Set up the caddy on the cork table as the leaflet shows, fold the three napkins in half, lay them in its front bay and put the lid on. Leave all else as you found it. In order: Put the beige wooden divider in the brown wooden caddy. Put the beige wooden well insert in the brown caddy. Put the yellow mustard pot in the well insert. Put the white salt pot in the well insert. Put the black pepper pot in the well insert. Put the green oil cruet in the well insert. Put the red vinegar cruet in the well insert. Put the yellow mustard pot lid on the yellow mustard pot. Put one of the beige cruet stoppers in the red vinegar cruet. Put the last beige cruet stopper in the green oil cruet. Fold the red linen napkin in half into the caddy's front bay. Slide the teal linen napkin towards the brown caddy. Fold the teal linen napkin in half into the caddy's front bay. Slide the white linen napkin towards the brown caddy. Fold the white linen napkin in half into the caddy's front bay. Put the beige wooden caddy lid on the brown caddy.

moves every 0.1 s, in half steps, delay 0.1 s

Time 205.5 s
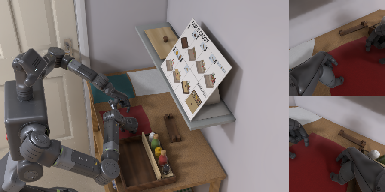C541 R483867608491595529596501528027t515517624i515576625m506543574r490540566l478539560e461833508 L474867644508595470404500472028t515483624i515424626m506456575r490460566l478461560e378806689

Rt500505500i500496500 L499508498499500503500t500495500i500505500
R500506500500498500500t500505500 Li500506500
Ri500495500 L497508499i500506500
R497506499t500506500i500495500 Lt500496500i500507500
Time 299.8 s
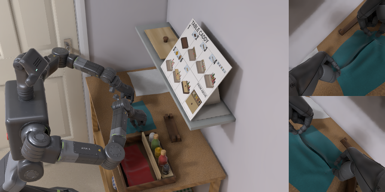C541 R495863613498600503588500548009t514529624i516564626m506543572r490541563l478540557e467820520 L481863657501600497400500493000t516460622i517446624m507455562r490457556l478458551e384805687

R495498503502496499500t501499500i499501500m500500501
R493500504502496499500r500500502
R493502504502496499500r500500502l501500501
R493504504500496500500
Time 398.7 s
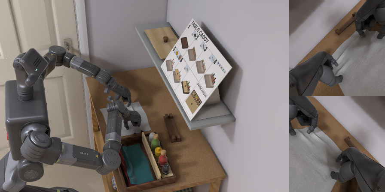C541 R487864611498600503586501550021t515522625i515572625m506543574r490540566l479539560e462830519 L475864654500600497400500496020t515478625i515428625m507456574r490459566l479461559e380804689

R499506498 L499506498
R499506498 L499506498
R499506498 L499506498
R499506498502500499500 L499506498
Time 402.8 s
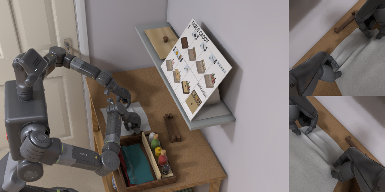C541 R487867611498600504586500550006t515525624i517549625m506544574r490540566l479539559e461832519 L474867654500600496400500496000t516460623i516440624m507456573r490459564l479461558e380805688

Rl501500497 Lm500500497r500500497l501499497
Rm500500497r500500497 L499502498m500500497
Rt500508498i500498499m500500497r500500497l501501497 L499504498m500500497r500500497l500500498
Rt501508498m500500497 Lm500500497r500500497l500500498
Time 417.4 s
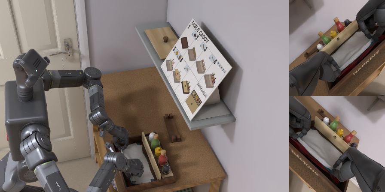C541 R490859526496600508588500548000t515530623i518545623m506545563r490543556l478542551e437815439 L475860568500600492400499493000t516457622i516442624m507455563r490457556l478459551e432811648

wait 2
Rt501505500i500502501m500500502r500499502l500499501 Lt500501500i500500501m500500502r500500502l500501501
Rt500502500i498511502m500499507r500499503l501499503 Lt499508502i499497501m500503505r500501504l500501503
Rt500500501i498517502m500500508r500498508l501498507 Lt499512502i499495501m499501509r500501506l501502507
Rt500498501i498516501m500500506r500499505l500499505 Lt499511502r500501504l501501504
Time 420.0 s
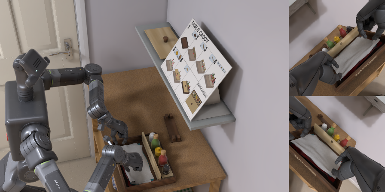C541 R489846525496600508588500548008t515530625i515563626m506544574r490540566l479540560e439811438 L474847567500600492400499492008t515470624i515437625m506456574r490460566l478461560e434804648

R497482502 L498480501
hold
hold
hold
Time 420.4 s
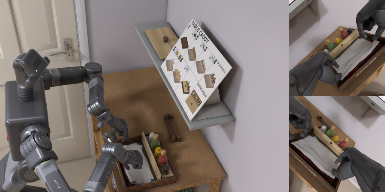C541 R489844526496600508588500548008t515530625i515563626m506544574r490540566l479540560e439811439 L474845567500600492400499493008t515470624i515437625m506456574r490460566l478461560e434803648

R504500502t500503499i500496499 L502502503t500496500i500503501
R509504504t500510497i501489497m500500499r500500498l500500499 L509506506501500502500
R518512506498500501500t500503499i500497499m500499500r500500499l500499500 L518514510i500501499
R523520507498500504500t500508498i501492498m500500499r500500498l500500499 L523520511499500503500i500502500
R530530510t501514496i502487495m500500497r500500497l500500497 L528528515498500504500i500501500e493520504
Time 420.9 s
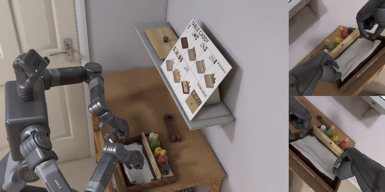C541 R491845526496600507588500548000t515537623i516556624m506544574r490540565l479539559e440812440 L475846568499600492400498493003t515466624i515439626m506456574r490460566l478461560e434803648

R531536512498500504500t502518493i503483492m500500497l501500497 L531534516499500506500
R530540510t500495502i499505502m500500502r500500502l500500501 L531540516
R526540508499500503500t500493503i499508503m500500502r500500502l500500502 L526542512499500503500
R520542506498502501500t500492502i499508503m500500502r500500502 L520540509
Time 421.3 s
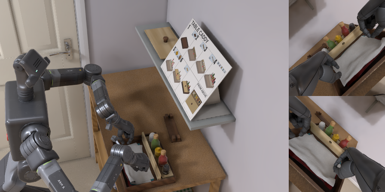C541 R498853528493600506588504548000t515540623i517553624m507544573r490540564l479539558e443817445 L482854571496600492400495493003t515466625i516440626m506456574r490460566l478461560e433807649

R515538505498502501500t500496501m500500501r500500501l500500501 L514536508
R507532503 L506532506500500500500
R501526502 L502526503
R497518502 L498518501
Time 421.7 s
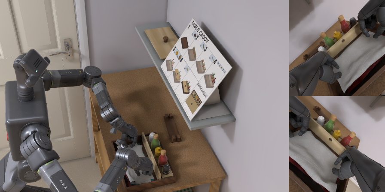C541 R500861528491599505588505547003t515534624i516559626m507544574r490540566l478539559e443820446 L485861572495599491400494493003t515466625i516440626m506456574r490460566l478461560e432810649

R498510501 L498510501
hold
hold
hold
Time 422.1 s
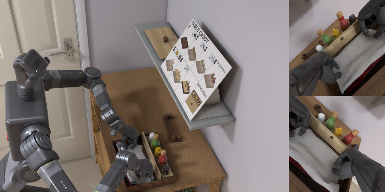C541 R500863528492600505588505547003t515534624i516560626m507544574r490540566l478539559e443821446 L485863572495599491400494493003t515466625i516440626m506456574r490460566l478461560e432811649

hold
R498500501 L497498499
R497502502 L497500499
R497504502
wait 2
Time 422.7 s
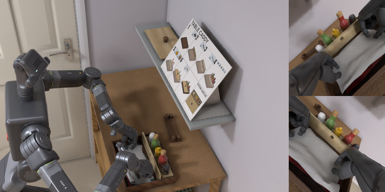C541 R500864528492600505588505547003t515534624i516560626m507544574r490540566l478539559e443821446 L485864572495599491400494493003t515466625i516440626m506456574r490460566l478461560e432811648

L498500501
R496500498i500500499 L501500502
R495498496 L503500501
R493498493 L506498499
R492498491i499500500 L508498497
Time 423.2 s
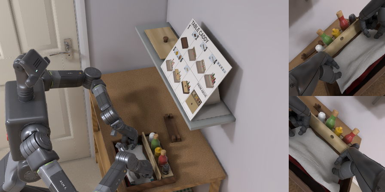C541 R500864528492600505588505547003t515534624i516559625m507544574r490540566l478539559e442821446 L485864572495599491400494493002t515466625i516441625m506456574r490460566l478461560e432811648

R492498491 L510498496
R490498492t500505498i500498499 L510500496t501500500
R490498492t501511497i502492497m500500497r500500498l500500498 L510498496i500499500
R492498491t501514496i502488496r500500497l501500497 L509498499
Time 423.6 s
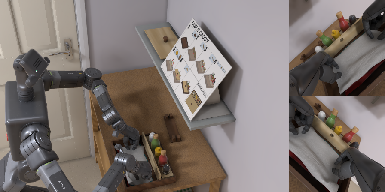C541 R499864526492600505588505547000t515536624i516558624m507544574r490540566l478539559e441820444 L488864571495599491400494493002t515466625i516441625m506456574r490460566l478461560e433811646

R494498494t501515495i502486495m500500497 L506498499
R495498496t501513495i502488495m500500497r500500497l501501497 L504500500
Rt499492502i499507502m500500502r500500502l500500502 L502498499
R497498499m500500502r500500502l500500504
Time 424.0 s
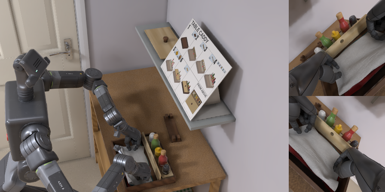C541 R498864525492600505588505547000t515543622i517553623m507544571r490540562l479539556e440819443 L489864571495599491400494493002t515466625i516441625m506456574r490460566l478461560e433811646

Ri499506502 Li499498501
Rt500496501m500500502r500500502
Rt500497501i499503501
Li500498500
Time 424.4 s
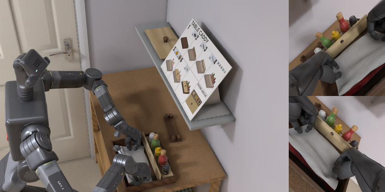C541 R498864524492600505588505547001t515535624i516558625m507544574r490540566l479539560e440819443 L489864571495599491400494493002t515466624i516441626m506456574r490460566l478461560e433811646

Ri499503501
hold
Lt499500500
Rt500498500i499503501
Ri499504501
R498494501 L498494501i499499500
R498488501i499504501 L498488501
R497476502 L497476502
R496464500t500501500i500499500 L492466503i500501500
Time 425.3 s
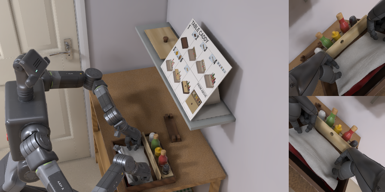C541 R498863524492600505588505547005t515533624i515562626m507544574r490540566l479539560e440818442 L489863571495599491400494493003t515466624i515440625m506456574r490460566l478461560e434810646

R493452500 L488454503
R491444496i500498499 L483448503
R486442497 L480446505
R486444497 L475446506
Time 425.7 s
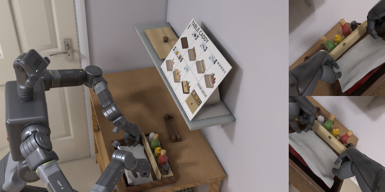C541 R497856524492600505588505547003t515534624i515560626m507544574r490540566l479539560e441816442 L488856571495599491400494493003t515466625i516441625m506456574r490460566l478461560e434807647

R486448497 L474450507
R486454497 L476458508
R489464497 L480468505
R492476498 L484478505
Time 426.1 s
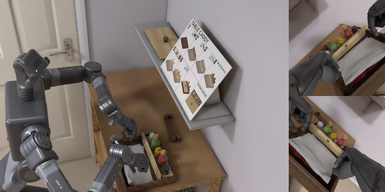C541 R494845523492600505588505547003t515534624i516560625m507544574r490540566l479539560e441812440 L483846572495599491400494493002t515466625i516441625m506456574r490460566l478461560e434801650

R494488499 L490488504
hold
L498496501
hold
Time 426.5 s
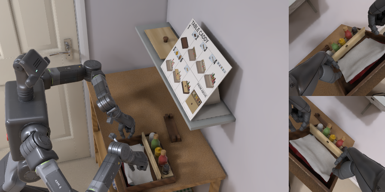C541 R494843522492600505588505547003t515534624i516560625m507544574r490540566l479539560e441811440 L482844573495599491400494493002t515466625i516441625m506456574r490460566l478461560e434800650

hold
R498494501 L497496499
R498484501e498490501 L497486499e498478497
R498468501e495480503 L497470502e496454498
R497454502e493468504 L497452502e492434498
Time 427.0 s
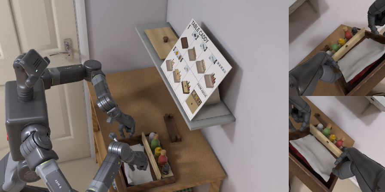C541 R494842522492599505588505547003t515534624i516560625m507544574r490540566l479539560e441811440 L482843572495599491400494493002t515466625i516441625m506456574r490460566l478461560e434799650

R496444500e494464506 L497446502e492428498
R497438502e497460507 L498438501e492426495
R498442501e497460507 L498442501e492430495
R499448503e496460505 L498448501e492438495
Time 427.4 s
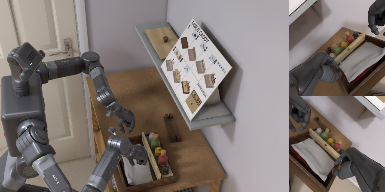C541 R494831522492600506588505547003t515534624i516560625m507544574r490540566l479539560e440802442 L481831572495599491400494493002t515466625i516441625m506456574r490460566l478461560e432782650

R498454501e495460503 L498454501e493442497
R498454501e495460503 L497454502e495444496
R498456501e495460503 L497456502e495448496
R498450501e498458504 L498450501e495444496
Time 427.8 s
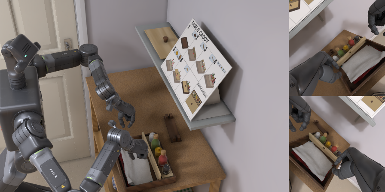C541 R494822522492599505588505547003t515534624i516560625m507544574r490540566l479539560e439794442 L481822572495599491400494493002t515466625i516441625m506456574r490460566l478461560e430771649

R497452502e498460504 L498454501e498446497
R497456502e498464504 L497458502e498450497
R497458502e498464504 L497458502e498452497
R498460501e497464502 L499458503e499450498
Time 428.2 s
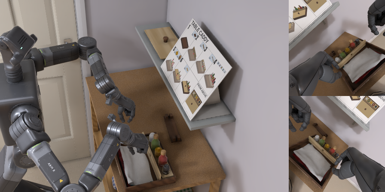C541 R494814522492599505588505547003t515534624i516560625m507544574r490540566l479539560e439788443 L481815572495599491400494493002t515466625i516441625m506456574r490460566l478461560e430763649

R498468501e495468503 L499466503e501454497
R498480501e495482503 L497482502e501470497
hold
R497498502
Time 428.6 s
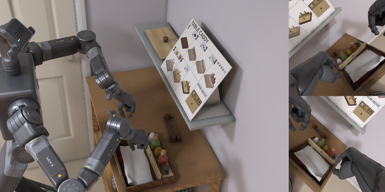C541 R494808522492600505588505547003t515534624i516560625m507544574r490540566l479539560e438782444 L482809573495599491400494492002t515466625i516441625m506456574r490460566l478461560e430755649

L498496501500500500500
L498494501
hold
B500500498
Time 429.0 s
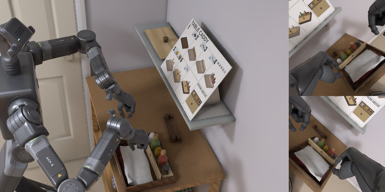C541 R494808522492600505588505547003t515534624i516560625m507544574r490540566l479539560e438782444 L482809572495599491400494492002t515466625i516441625m506456574r490460566l478461560e430755649

B501503489
B503507473
B505512455
B506515441
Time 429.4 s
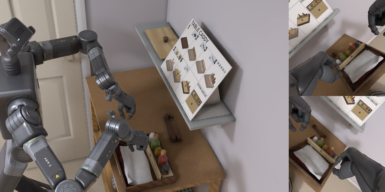C541 R492808518492599506590505543002t515534624i516560625m507544574r490540566l479539560e431783442 L483809568494599492400494497002t515466625i516441625m506456574r490460566l478461560e436755648

B507518433
B507519429
B507519430
B507517435
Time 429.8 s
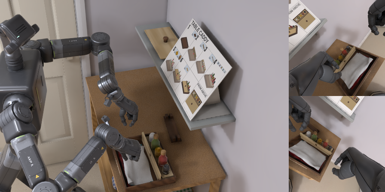C541 R484808504493600507597505525002t515534624i516560625m507544574r490540566l479539560e409782441 L484809555493599493402494516002t515466625i516441625m506456574r490460566l478461560e454755641

B506514446
B504510462
B502505479
hold
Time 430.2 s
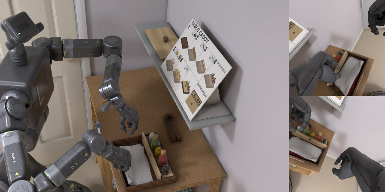C541 R477808494494600508599505511002t515534624i516560625m507544574r490540566l479539560e395782442 L484809545492599494405494530002t515466625i516441625m506456574r490460566l478461560e465755635

hold
hold
hold
hold
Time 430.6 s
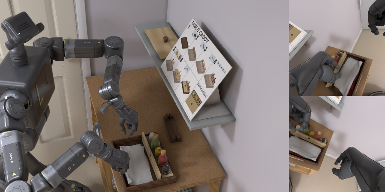C541 R476808493494599508599505510002t515534624i516560625m507544574r490540566l479539560e395782441 L484809544492600494405494531002t515466625i516441625m506456574r490460566l478461560e465755635

L498488523500496500500t501503500i500497500
L497476544500490500500t500508500i499492500
L496460569502484499500t500513500i499487500
L494452586502480499500t500516500i500483500
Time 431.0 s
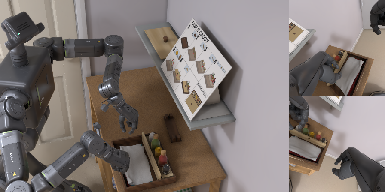C541 R477808493494599508599505510002t515534624i516560625m507544574r490540566l479539560e395782442 L484807548492599494404494528007t515469625i516438625m506456574r490460566l478461560e464754638

L494446596503478498500t500513500i500487500
L495446598503478498500i500493500
R498498501 L494446596502478499500
L494446596502478499500
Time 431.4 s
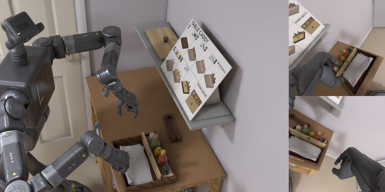C541 R476808494494600508599505510002t515534624i516560625m507544574r490540566l479539560e395782441 L483796567494600494401495512032t515485625i515421625m506456574r490460566l478461560e459747655

L494446596502478499500
L495446598504478500500
L496448596504478500500
L499450597504478500500
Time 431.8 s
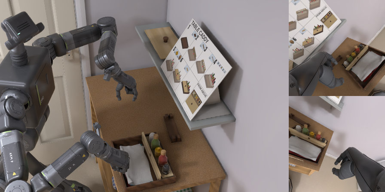C541 R476808493494600508599505510002t515534624i516560625m507544574r490540566l479539560e395782441 L482787583496600495400496499032t515486625i515421626m506456574r490460566l478461560e454743665

L503454597502478499500
L507458599502478499500
L513464600502480499500
L517468600503480501500
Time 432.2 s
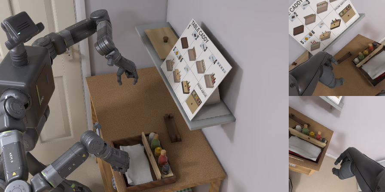C541 R476808494494600508599505510002t515534624i516560625m507544574r490540566l479539560e395782441 L483778604497600496402497483032t515486625i515421626m506456574r490460566l478461560e442740681

L522472600503482501500
L524474600502482499500
L528476602503480498500
L527476601503480498500
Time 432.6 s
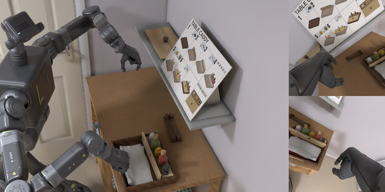C541 R476808494494600508599505510002t515534624i516560625m507544574r490540566l479539560e395782441 L487772624498600496405497470032t515486625i515421626m506456574r490460566l478461560e432741690

L527476601502480499500
L527476601502482499500e459500525
L527476601502482499500e461500524
L527476601503480498500e470498516
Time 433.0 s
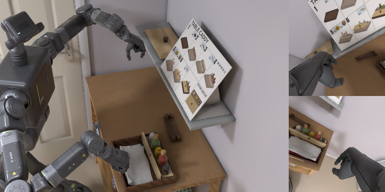C541 R476808494494600508599505510002t515534624i516560625m507544574r490540566l479539560e395782441 L492769641499600497409498460032t515486625i515421626m506456574r490460566l478461560e425742694

L529476600503480498500
L528478598504480500500
L525478593502482499500
L523480582502484499500
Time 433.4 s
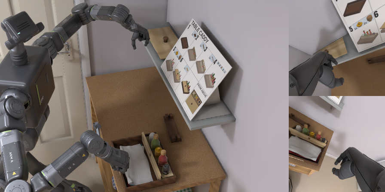C541 R476808494494600508599505510002t515534624i516560625m507544574r490540566l479539560e395782441 L499764663499600499415499447032t515486625i515421626m506456574r490460566l478461560e419742698

L517484562502488499500
L511488545502492499500
L504492521502496499500
hold
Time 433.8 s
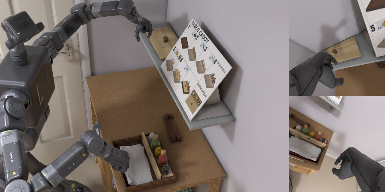C541 R476808494494600508599505510002t515534624i516560625m507544574r490540566l479539560e395782441 L502762675500600499420499441032t515486625i515421626m506456574r490460566l478461560e418742698

hold
hold
hold
hold
